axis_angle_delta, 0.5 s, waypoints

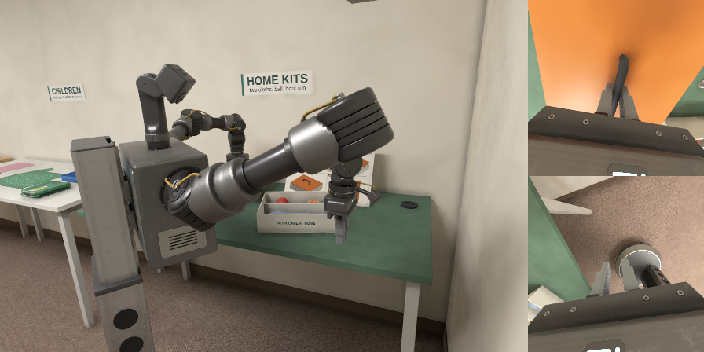R 417 -341 182, 0 0 -100, -83 -55 0, 20. L 536 593 104, 0 0 -100, 63 -78 0, 13. Base. Camera -112 -939 594, 44 85 -29, 88 -47 -5

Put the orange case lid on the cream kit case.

right position: 0.0 0.0 0.0
left position: -1.2 -9.4 4.7; rotation: -0.02 0.01 -1.00 15.5; gripper: 0.0
base: 0.0 0.0 0.0
